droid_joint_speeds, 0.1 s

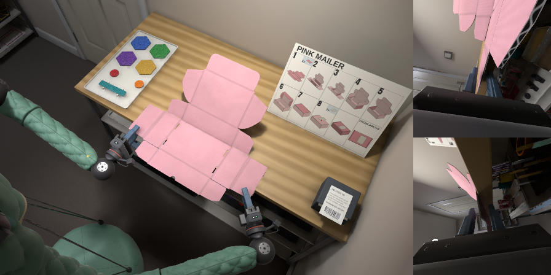R joints -4 12 38 81 102 -85 -5, 595 -547 1, 70 71 0, 0 0 -100, 30. L joints 35 24 -100 99 -58 -91 18, 592 -39 1, 100 1 0, 0 0 -100, 21. Torso joints 916. Base. Camera 216 -646 1095, 40 28 -87, 54 -84 -2

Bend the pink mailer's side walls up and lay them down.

[0.00, 0.00, 0.00, 0.00, 0.00, 0.00, 0.00, 0.73, 0.00, 0.00, 0.00, 0.00, 0.00, 0.00, 0.00, 0.72, 0.000, 0.000, 0.000, 0.00]
